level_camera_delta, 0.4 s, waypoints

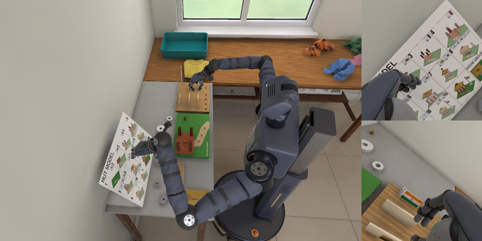R 66 1057 1152, -2 100 0, -99 -2 10, 20, tips 15 29 124, 24 64 125, 7 64 125, -10 41 66, -22 39 59. L -193 944 572, 0 100 0, 94 0 -33, 96, tips 15 12 123, 21 -106 124, 4 -106 125, -13 -107 122, -28 -104 102. Base. Camera 1187, -3 77 64, 100 4 0

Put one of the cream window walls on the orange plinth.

R519517620500498498501t500500500i500500500m500500500r500500499l500500500 L500500500
